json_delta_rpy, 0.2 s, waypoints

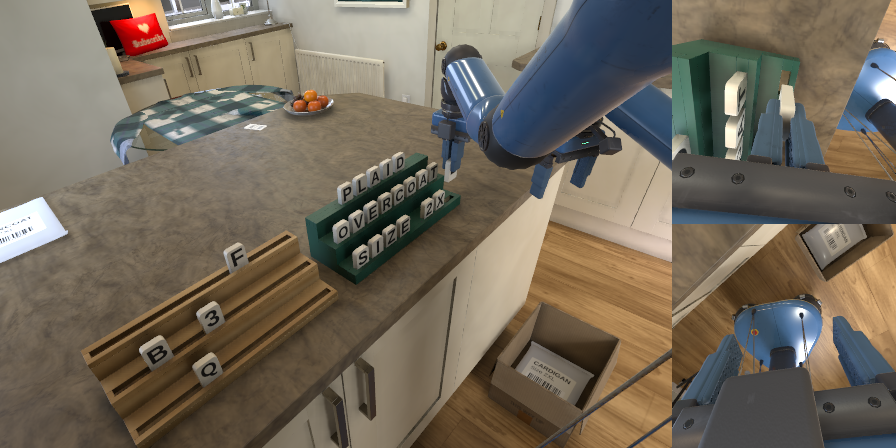R 446 -120 115, 4 1 -100, 0 -100 -1, 94. L 619 26 123, 0 0 -100, -90 -44 0, 11. Base. Camera -85 509 549, 79 -21 -57, -31 -95 -8

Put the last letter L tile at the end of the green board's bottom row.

{"left": {"position": {"x": 0.0, "y": 0.1, "z": -18.4}, "rotation": {"roll": 0.0, "pitch": 0.1, "yaw": 0.0}, "grip": 0.00}, "base": {"forward": 0.0, "left": -0.1, "turn_left": 0.0}}
